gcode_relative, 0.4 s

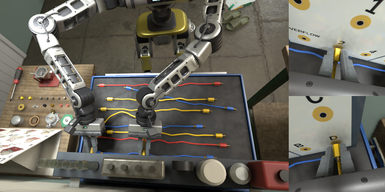R 652 -311 63, 74 -7 -67, -9 -100 0, 15. L 670 -113 63, 72 -16 -67, -9 -99 14, 15. Base. Camera 735 -30 748, -38 -10 -92, 4 99 -12

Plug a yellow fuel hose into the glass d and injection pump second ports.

T1 G91 G1 X7.9 Y-0.8 Z0.1 A0.0 B0.0 C0.0 S0.3
T2 G91 G1 X7.8 Y-0.5 Z-0.8 A0.0 B0.0 C0.0 S0.3
M100 (base) -0.3 0.0 0.0
